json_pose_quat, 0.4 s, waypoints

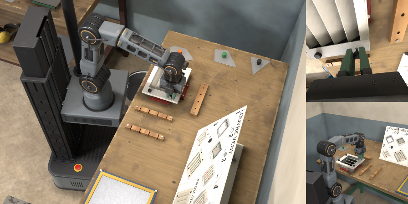R 415 -98 81, 0 0 -100, 97 -26 0, 14. Base. Camera 433 -1068 1386, -6 57 -82, 99 11 1
{"arm": {"position": [0.415, -0.098, 0.081], "rotation": [0.001, 0.794, 0.607, 0.000], "gripper": 0.014}, "base": [0.000, 0.000, 0.000]}

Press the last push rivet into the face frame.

{"arm": {"position": [0.415, -0.096, 0.071], "rotation": [-0.002, 0.794, 0.607, -0.002], "gripper": 0.000}}
